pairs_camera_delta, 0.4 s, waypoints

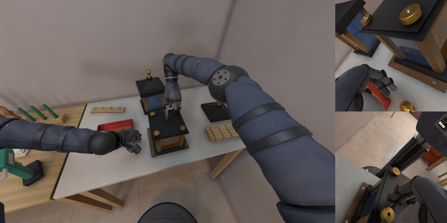R 41 -18 586, 0 71 71, 12 70 -70, 19, tips 15 28 124, 24 63 126, 7 62 126, -10 42 58, -22 41 52. L -161 166 559, 0 71 71, -26 68 -68, 40, tips 15 -19 124, 24 -74 125, 6 -74 125, -10 -40 66, -21 -39 60. Base. Head 0 45. Camera 589, 0 -71 -70

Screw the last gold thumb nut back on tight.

R: position x=+0 y=+4 z=+5 grip=-14 thumb thumb_x=+0 thumb_y=+3 thumb_z=-1 index index_x=-1 index_y=-1 index_z=-1 middle middle_x=-1 middle_y=-2 middle_z=-1 ring ring_x=+0 ring_y=-1 ring_z=+3 little little_x=+0 little_y=-1 little_z=+2 | L: position x=+0 y=+0 z=+0 grip=-1 thumb thumb_x=+0 thumb_y=+0 thumb_z=+0 ring ring_x=+0 ring_y=+0 ring_z=+0 little little_x=+0 little_y=+0 little_z=+0 | base forward=+0 left=+0 turn_left=+0.0 | head pan=+0.0 tilt=+0.1
